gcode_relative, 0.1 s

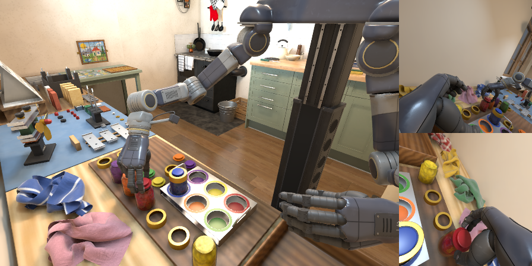R 613 -110 108, 1 1 -100, 67 75 1, 47, tips 15 16 124, 24 78 125, 6 78 125, -10 43 56, -22 42 51. L 435 252 236, 6 -92 -38, -95 7 -31, 76, tips 15 -1 124, 21 -92 125, 4 -92 125, -13 -93 122, -28 -94 107. Base. Camera 757 375 524, -52 -72 -47, -81 59 0

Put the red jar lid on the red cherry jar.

T1 G91 G1 X0.0 Y1.2 Z5.9 A0.5 B-0.4 C0.0 S50.1
T1 M100 (thumb) 1.0 2.2 -0.1
T1 M100 (index) 0.0 -2.2 0.0
T1 M100 (middle) 0.0 -2.3 0.0
T2 G91 G1 X0.0 Y0.0 Z0.0 A0.0 B0.0 C0.0 S75.7
